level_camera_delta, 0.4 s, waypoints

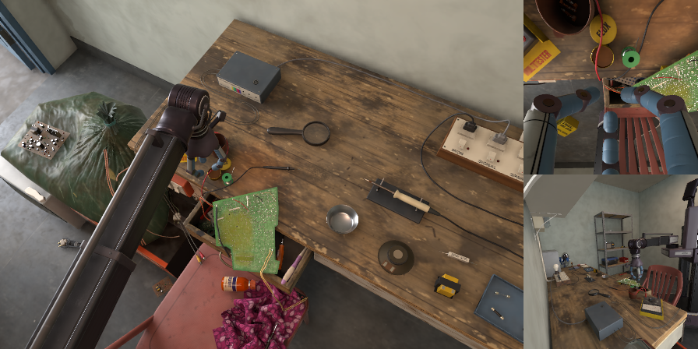R -241 952 531, -6 99 -9, 44 -5 -90, 29, tips 0 -23 147, 19 11 146, -19 11 146. Camera 1059, -9 88 46, 100 10 0

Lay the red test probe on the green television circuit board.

R654501469504525497542t500480500i518511500m482510500
